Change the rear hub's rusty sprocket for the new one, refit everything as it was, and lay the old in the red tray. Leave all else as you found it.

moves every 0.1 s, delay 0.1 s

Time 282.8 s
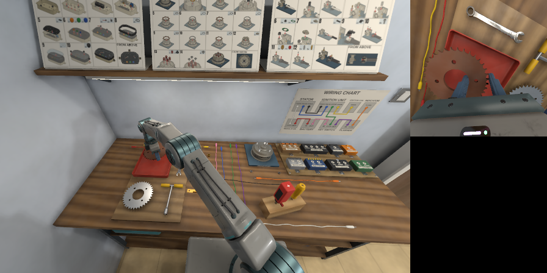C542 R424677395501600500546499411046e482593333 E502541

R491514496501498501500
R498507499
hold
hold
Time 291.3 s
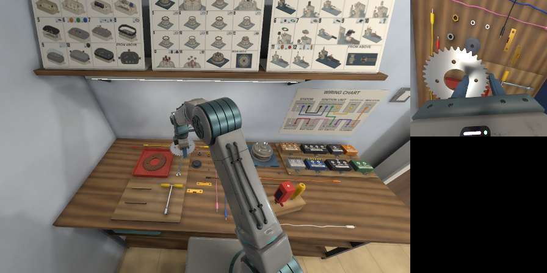C542 R471658391500600500526500403046e506556322 E502541

R548491525501517500500
R550491522501517500500
R551492521502517500500
R552493519502517500500
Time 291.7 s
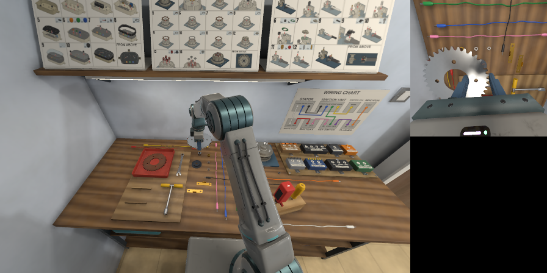C542 R492656401500600499500499400046e514556326 E502541

R553493517501517500500
R554494515501516500500e516502507
R554494513502516500500
R554495510502516500500
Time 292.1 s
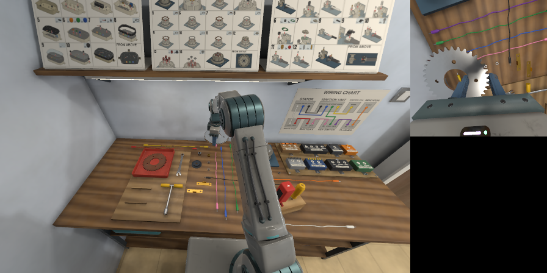C542 R515654409500600500476500403046e522557329 E502541

R555494508501515499500
R555496506501514499500
R555497505501513499500
R556498502501513499500
